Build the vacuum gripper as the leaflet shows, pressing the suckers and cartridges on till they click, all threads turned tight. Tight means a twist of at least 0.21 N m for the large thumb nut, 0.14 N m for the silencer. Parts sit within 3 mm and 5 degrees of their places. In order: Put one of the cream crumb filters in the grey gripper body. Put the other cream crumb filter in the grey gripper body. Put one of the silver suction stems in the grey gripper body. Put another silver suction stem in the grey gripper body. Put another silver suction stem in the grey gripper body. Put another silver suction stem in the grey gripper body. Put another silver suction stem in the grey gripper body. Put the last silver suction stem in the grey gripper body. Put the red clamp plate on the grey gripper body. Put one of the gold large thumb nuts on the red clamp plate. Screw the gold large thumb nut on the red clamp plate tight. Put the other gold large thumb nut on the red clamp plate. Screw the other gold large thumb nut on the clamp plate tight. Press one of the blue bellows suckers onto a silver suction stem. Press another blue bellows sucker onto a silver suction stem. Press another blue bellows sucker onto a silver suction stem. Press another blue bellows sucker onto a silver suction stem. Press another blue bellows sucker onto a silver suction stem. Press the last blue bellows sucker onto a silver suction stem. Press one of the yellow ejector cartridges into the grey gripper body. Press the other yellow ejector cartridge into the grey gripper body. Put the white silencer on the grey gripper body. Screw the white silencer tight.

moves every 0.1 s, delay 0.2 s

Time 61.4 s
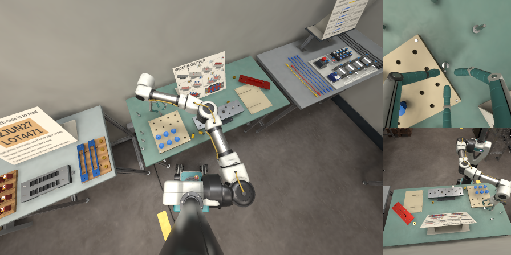C569 R439713372501600500560500580034t500476699i520511699m480511699e521646328

hold
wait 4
R501499499
hold
R501499499
R501499499
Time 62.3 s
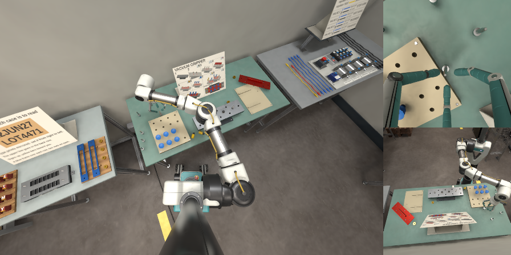C569 R438715372500600500560500580034t500476699i520511699m480511699e519647328

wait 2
R500505498e499500500
R499512497
R499522496
R499530495
R499533496
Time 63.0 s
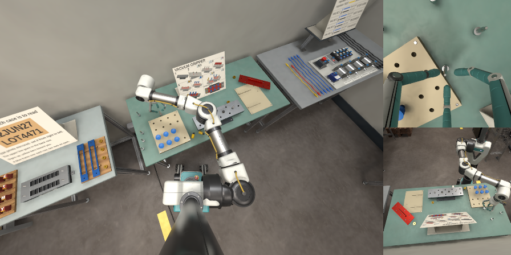C569 R438716372500600500560500580034t500476699i520511699m480511699e520647328

R500532497
R500525498
R500519498
hold
hold
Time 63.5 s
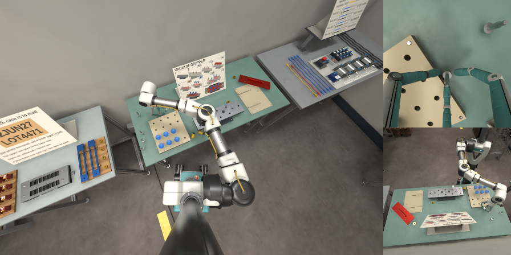C569 R438728371500600500560500580034t500476699i520511699m480511699e520654328

R499501499
Rt500501500i498499500m502499500
Rt500507500i494497500m504498500
Rt500509500i497498500m504498500
Rt500504500i497498500m504498500
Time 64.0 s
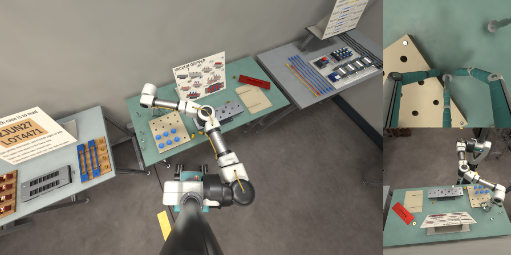C569 R438731371500600500560500580033t500476699i520511699m480511699e520656328

Rt500503500i497498500m504498500
Rm504498500
Rt500501500i499500500m501499500
Rt500504499i495497498m506497498
Rt500508497i489494496m511494496
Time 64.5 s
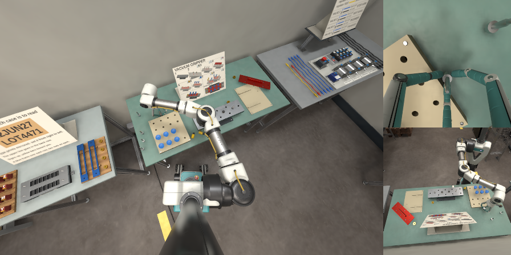C569 R438731371500600500560500580019t500485699i514508699m486508699e520656328

Rt500510497i487493496m513492495
Ri488494496m512493495
hold
hold
R501491499
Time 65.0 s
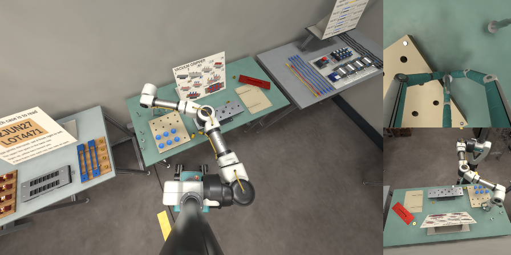C569 R438731371500600500560500580015t500487698i513507699m488507699e520656328

R503483499
R512476500500498500500e513486504
R524474500500496500500
R541474502500493500500
R554475502500491500500
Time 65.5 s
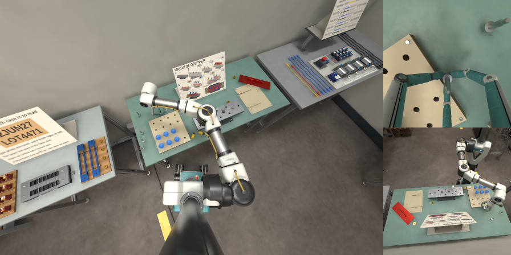C569 R439728371500600500560500580015t500487698i513507699m488507699e522654328

R563476503500490500500
R567478503500489500500e565489507
R569481503499489500500e565490503
R569482503499489499500
R569483503499489499500
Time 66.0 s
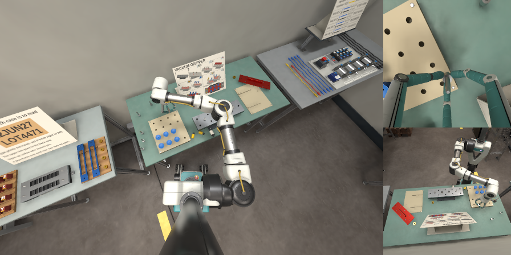C569 R459718372500600501550500587015t500487698i513507699m488507699e544649333

R568485503499489499500
R569486503500489499500
R569487503500489500500e558495487
R569487504500489500500
R569488504499489499500
